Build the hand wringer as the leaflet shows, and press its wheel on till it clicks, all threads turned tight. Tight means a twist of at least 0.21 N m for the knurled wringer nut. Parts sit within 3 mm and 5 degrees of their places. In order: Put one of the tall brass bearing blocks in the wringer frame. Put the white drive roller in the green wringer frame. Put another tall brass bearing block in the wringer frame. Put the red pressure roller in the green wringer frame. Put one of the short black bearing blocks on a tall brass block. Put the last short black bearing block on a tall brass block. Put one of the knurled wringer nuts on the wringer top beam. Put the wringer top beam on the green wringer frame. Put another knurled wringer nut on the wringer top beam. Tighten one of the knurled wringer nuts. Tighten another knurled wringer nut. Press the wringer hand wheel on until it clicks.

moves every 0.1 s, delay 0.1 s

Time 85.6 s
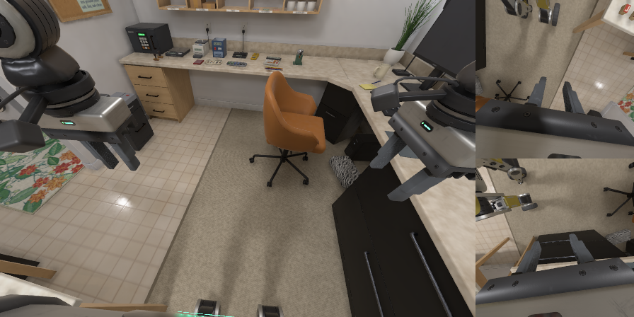C548 R566560292500600500511500599057e625512251 L446560301500600500401500510034e380517274 E504548

B503500501
B503500503
B506500507
B511500512
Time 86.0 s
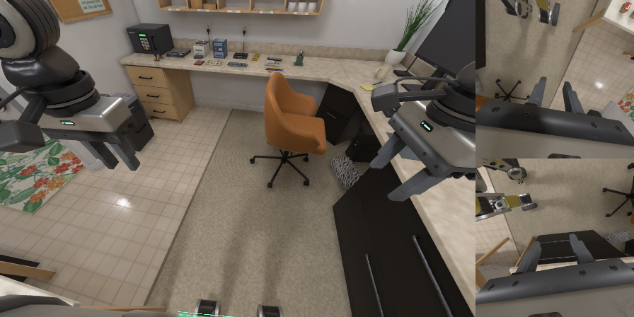C548 R566560292500600500511500599057e625512251 L446560301500600500401500510034e380518274 E504548

B516501517
B520501521
B523500525
B527500529
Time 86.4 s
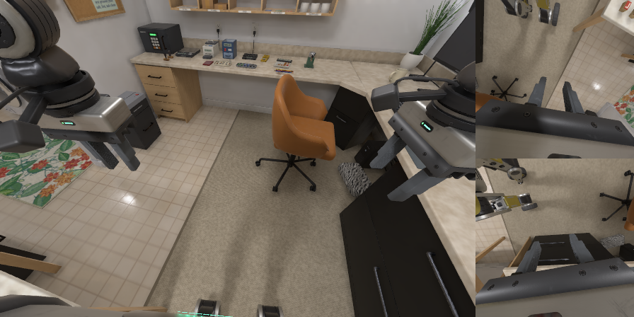C548 R566560292500600500511500599057e625512251 L446560301500600500401500510034e380517274 E504548

L500500500 B531501533
B535501537
R499500501 B539502541
B542502544
